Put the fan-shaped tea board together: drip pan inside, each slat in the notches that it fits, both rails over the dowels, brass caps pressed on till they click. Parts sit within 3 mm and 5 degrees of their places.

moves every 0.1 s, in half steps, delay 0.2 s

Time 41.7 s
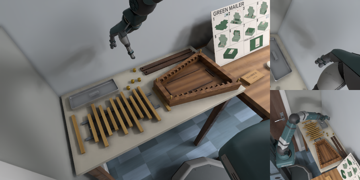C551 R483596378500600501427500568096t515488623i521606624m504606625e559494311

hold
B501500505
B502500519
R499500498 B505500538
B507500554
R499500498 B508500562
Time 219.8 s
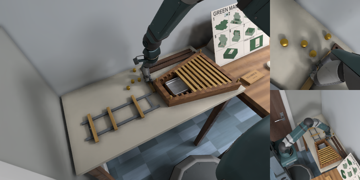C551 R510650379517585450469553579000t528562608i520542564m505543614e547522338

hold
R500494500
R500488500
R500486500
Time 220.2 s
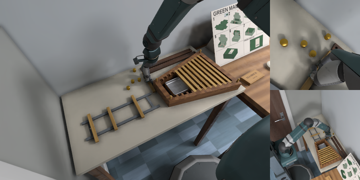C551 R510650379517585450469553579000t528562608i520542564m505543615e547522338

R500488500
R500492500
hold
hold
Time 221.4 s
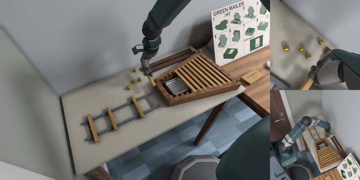C551 R510635379517585450469553579000t528562608i520542564m505544616e550513334

R562486480499494498500
R580500475499494498500
R590502471500494497500
R591502470500492497500
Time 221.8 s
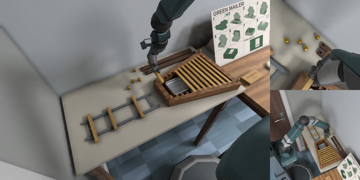C551 R521629376519585451467553578000t528562608i520542564m505544616e556505331

R588502472500492497500
R575504478500494497500
R562506480
R546516485499496498500
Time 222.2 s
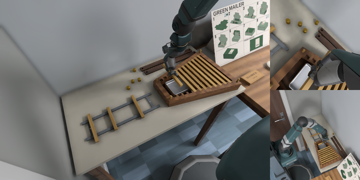C551 R540630370522585452464553577000t528562608i520542564m505544616e564498329

R530526491
R517528496500498500500
R506524501
hold
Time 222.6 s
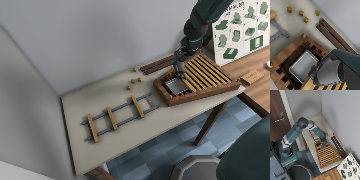C551 R548634367524585453462553576000t528562608i520542564m505544616e568498330

R500504500
hold
hold
R500502503500502500500
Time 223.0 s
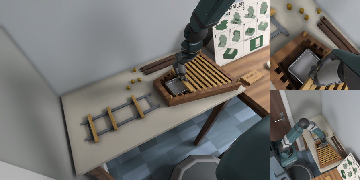C551 R549636367524585453462553576000t528562608i520542564m505544616e568499332

R498506504499502498500
R498508504497502500500
R498508501
R500504500
hold
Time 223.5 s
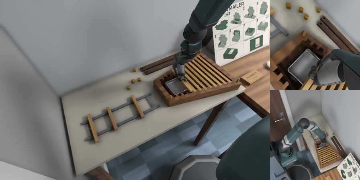C551 R548637367524584452463554576000t528562608i520542564m505544616e567501333

hold
R500502500
R500506500
R502506499
R503504498
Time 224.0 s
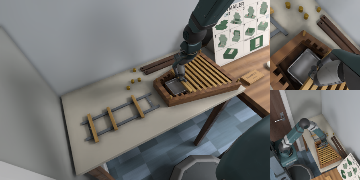C551 R548638367524584452463554576000t528562608i520542564m505544616e567501333

R502502499
R500504500496500498500
hold
R501502502497500500500
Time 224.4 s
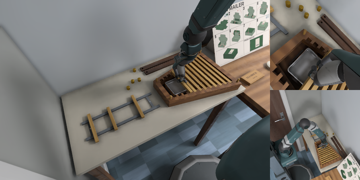C551 R549639367524584452463554576000t528562608i520542564m505544616e567501334

hold
R504500502
hold
hold
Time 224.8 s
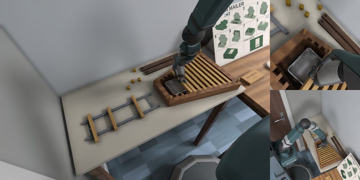C551 R548639367524583450464556575000t528562608i520542564m505544616e567502334

Rt501501499m500499497
Rt503501499m500500498
Rm500501498
Rt502501499m500501499
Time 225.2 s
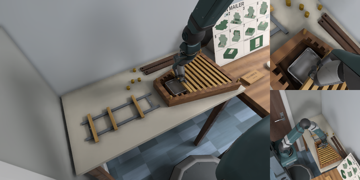C551 R549639367525583450464556575000t529562608i520542564m505543615e567502334

Rt502501499
Rt502501499m500502502
Rt502501499m500502503
Rt501501499m500501503
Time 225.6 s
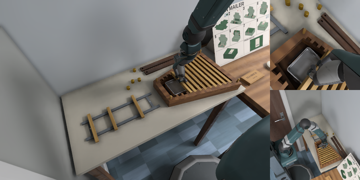C551 R549639367524583450464556575000t533562607i520542564m505543612e567502334

hold
Rm500500502
Rt499501500m500499501
Rm500499500
R500498500m500499498
R500484500m500501498
R496470498m500501498
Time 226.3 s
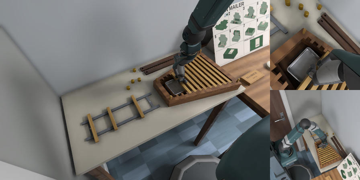C551 R549639367524583450464556575000t533563607i520542564m505542616e567502334

R479464488m500501500
R458468478
R436482469498502501500
R422494462
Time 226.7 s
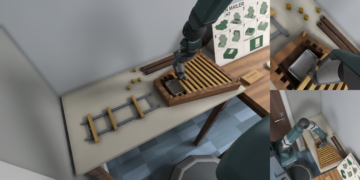C551 R546633366524583450464555575000t533563607i520542564m505543613e566498329

R412500455498502501500
R406500451
R403502449500502503500
R403504449
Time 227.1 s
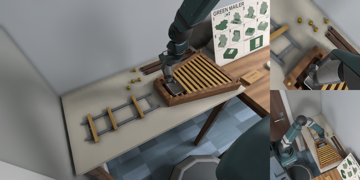C551 R532632359523583449464556575000t533563607i520542564m505543614e560498325

R404506451500502503500
R404506451498504501500
R404508451
R402508452500502503500
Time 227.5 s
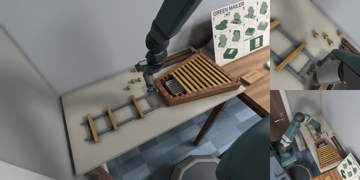C551 R511632348522583449464556575000t533563607i520542564m505543614e549500320

R404510451
R404510451500502503500
R404508451
R404508451500504503500
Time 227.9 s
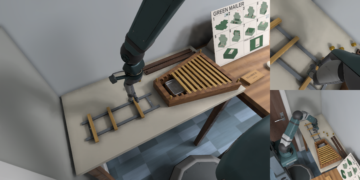C551 R491634338520583448465556575000t533563607i520542564m505543614e539505314

R406508451
R412508455
R422508460
R431508465498502501500
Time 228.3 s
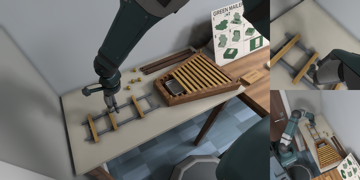C551 R470636327519583447466556575000t533563607i520542564m505543614e529513308

R442508470
R450508474
R463508479
R476506487
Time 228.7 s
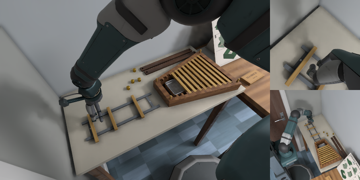C551 R454638319518582446466557575000t533563607i520542564m505543614e521522303

R488504494
hold
hold
hold
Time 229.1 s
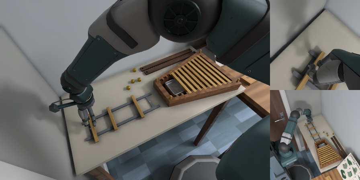C551 R450639317518582446466557575000t533563607i520542564m505543614e519525302

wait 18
R501510502
R501522502
R501526502
R498524501
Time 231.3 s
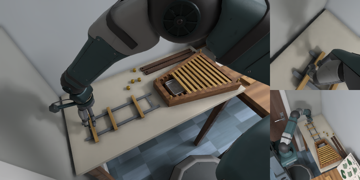C551 R450640317518582446466557575000t533563607i520542564m505543614e519525302

R498520501
R500518500
R502518499
R500516500
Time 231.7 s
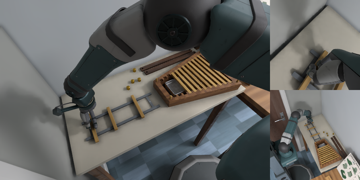C551 R449645317518582446466557575000t533563607i520542564m505543614e517529303

Rt501501499
hold
Rt501501499
Rt501501499m500499501
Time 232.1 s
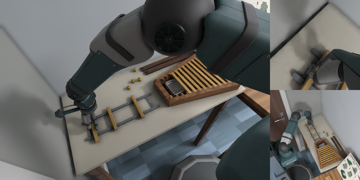C551 R449648317518582446466557575000t534563607i520542564m505543614e517531303

Rt494501500
Rt492501500
Rt492501500m500500499
Rt492502500m500501498
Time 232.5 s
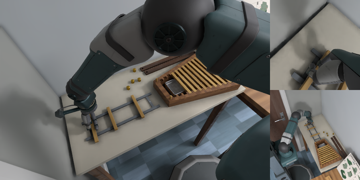C551 R449648317518582446466557575000t532563607i520542564m505542615e517531303

Rm500502499
Rm500502499
Rt493501499
hold
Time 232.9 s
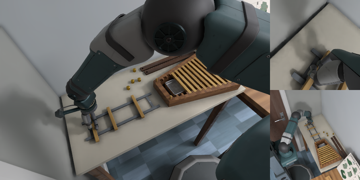C551 R449648317518582446466557575000t530563607i520542564m505543613e517531303

Rm500499502
hold
hold
Rt503500500m500499500
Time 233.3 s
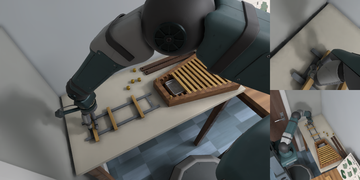C551 R449648317518582446466557575000t530563606i520542564m505544613e517531303

Rm500499499
Rm500499498
Rt502501499m500500498
Rm500501499
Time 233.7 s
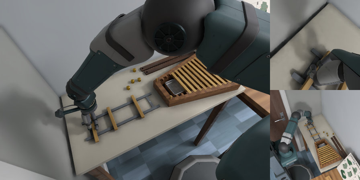C551 R449648317518582446466557575000t532562607i520542564m505542614e517531303

Rt502501499m500502501
Rm500502502
Rm500502503
Rm500500501
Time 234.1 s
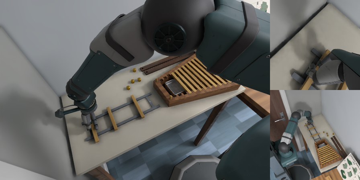C551 R449648317518582446466557575000t534562606i520542564m505543613e517531303

Rt499500500m500499500
Rt498500500
Rm500499499
Rt500500499m500497496
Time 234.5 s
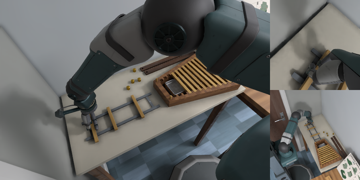C551 R449648317518582446466557575000t535563606i520542564m505544615e517531303

Rt501500499m500496495
Rm501495495
Rt501501500m501496496
Rt500501500m500500501
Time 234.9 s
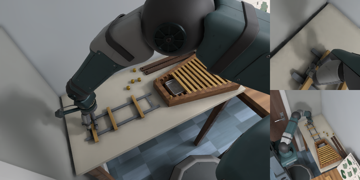C551 R449648317518582446466557575000t535562606i520542564m505541611e517531303

Rt499500500m499502503
Rt498500500m499503503
hold
Rt501500500m500502501
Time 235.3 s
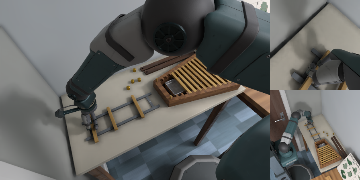C551 R449648317518582446466557575000t535563606i520542564m505539610e517531303

Rm501503502
Rm501503502
Rt500501499
hold
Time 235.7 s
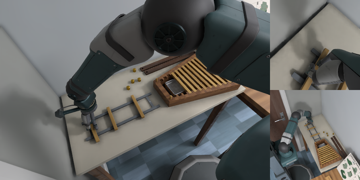C551 R449648317518582446466557575000t536562606i520542564m505541612e517531303

Rt500501500m500501500
R500502500500502500500
R501502502500504500500
R503500500500504500500t501500500m500498499
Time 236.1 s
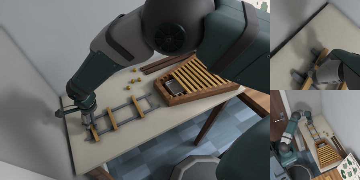C551 R449648317518582446466557575000t537563606i520542564m505543612e517531303

R503500500500504500500t501500500
R500500500
hold
hold
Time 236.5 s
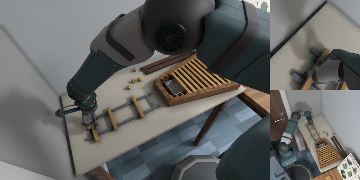C551 R450648317516582445469557576000t538563606i520542564m505541612e517531303

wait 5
Rt495500501
hold
Rt495500500
Rt496501500
Rt496501500m500500501
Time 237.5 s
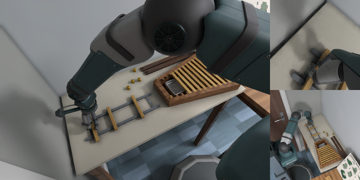C551 R449648317516582445469557576000t534563606i520542564m505541611e517531303

hold
Rt497501500m500501501
Rt497501500
hold
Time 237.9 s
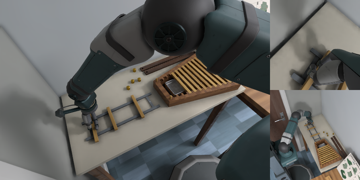C551 R449648317516582445469557576000t532563607i520542564m505541612e517531303

Rm500501500
Rm500501499
hold
Rt502501499m500499500
Rt504501499
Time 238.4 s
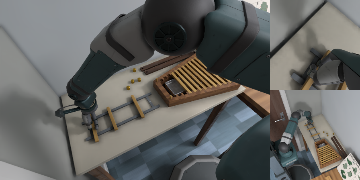C551 R450648317516582445469557576000t531563607i520542564m505542611e517531303

Rm500498501
Rt503500499
Rm500500501
Rt501500500m500501500
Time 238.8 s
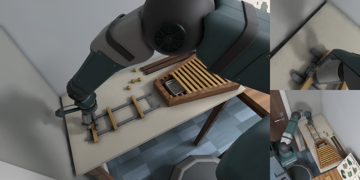C551 R450648317516582445469557576000t535563606i520542564m505541612e517531303

Rt499500500
Rm500501499
hold
hold
Rt502499502
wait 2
Rt500500501
Rt500500501
Rt499500500
R502500499t500499500
Rt500497501
Rt501497501
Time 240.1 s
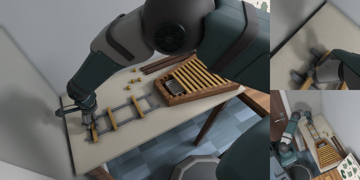C551 R450648317516582445469557576000t537562608i520542564m505542612e517531303

Rt501500500
Rt500502500
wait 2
R500500500500502500500t499501499
R501500502500504500500t499499500
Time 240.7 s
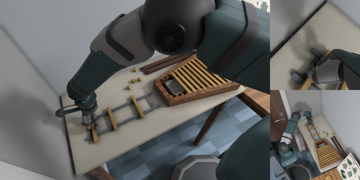C551 R450648317516582445469557576000t538561609i520542564m505542612e517531303

R501500502500504500500t500497501
R501500502500506500500t500497501
Rt500501499
R500498500500504500500t500502499
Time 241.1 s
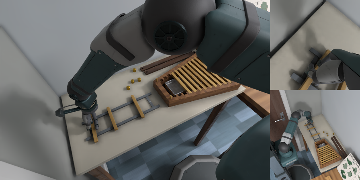C551 R450648317515582445470557577000t537561609i520542564m505542612e517530303

hold
R500500500
hold
hold
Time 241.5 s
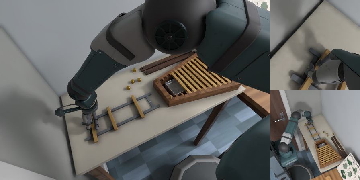C551 R450648317513582444472557577000t537561608i520542564m505542612e517530303

Rt494501501
hold
Rt494501500
Rt495501499
Rt495499500
Rm500499501
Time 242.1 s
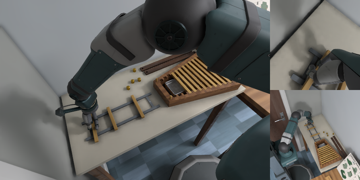C551 R450648317513582444472557577000t532562609i520542564m505542612e517530303

Rt497498500
hold
Rt498500499
hold
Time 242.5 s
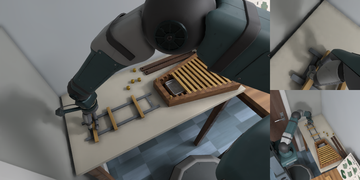C551 R450648317513582444472557577000t531560609i520542564m505541612e517530303

hold
R500490500
R501478502
R503468500
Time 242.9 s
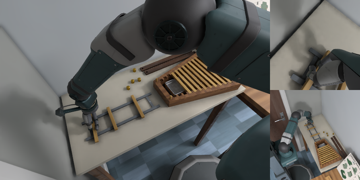C551 R450648317513582444472557577000t531560608i520542564m505541613e517530303

R508464504
R523466511
R542472522
R565480533499498498500
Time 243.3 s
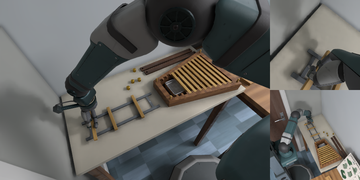C551 R451642318513582444472557577000t531560608i520542564m505541613e520524303

R581484541500496497500
R591486546
R595486548502498499500
R597486551502496499500
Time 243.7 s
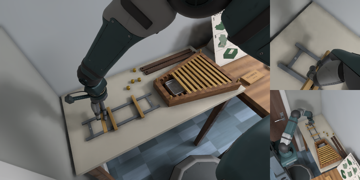C551 R463638324514582445472557577000t531560608i520542564m505541613e525517306

R599486550
R599486550500496497500
R599484550
R597484551500498497500
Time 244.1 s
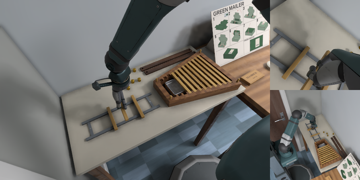C551 R483635334516583446470556577000t531560608i520542564m505541613e535507312

R595486551500496497500
R591488548
R586490542
R582492540502498499500
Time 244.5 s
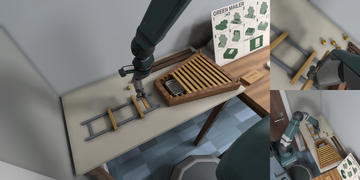C551 R504632345518583447470556577000t531560608i520542564m505541613e546501317

R582496543502496499500
R586498545499496498500
R588500545
R581500541499498498500
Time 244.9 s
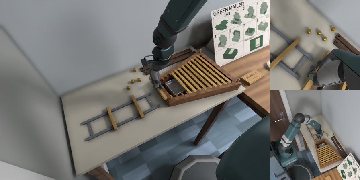C551 R522630354519583448469556577000t531560608i520542564m505541613e556498322

R566502534
R550512526500498500500
R536524519
R520528511500498500500
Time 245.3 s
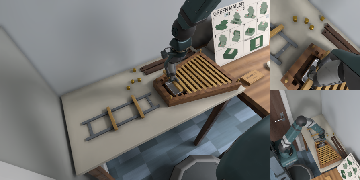C551 R538630362521582447468557576000t531560608i520542564m505541613e564497327

R508524504
R501514502
R500506500
hold
